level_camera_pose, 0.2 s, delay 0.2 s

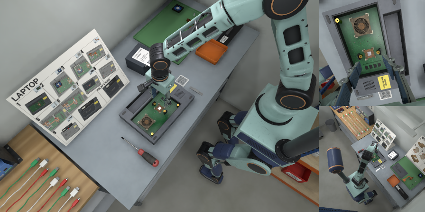R 6 798 436, 1 100 1, -77 1 63, 62. Base. Camera 884, 0 89 45, 100 0 0
R502700359501600501423501563062 B500500500

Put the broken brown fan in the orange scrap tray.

R488703341500600500424500564062
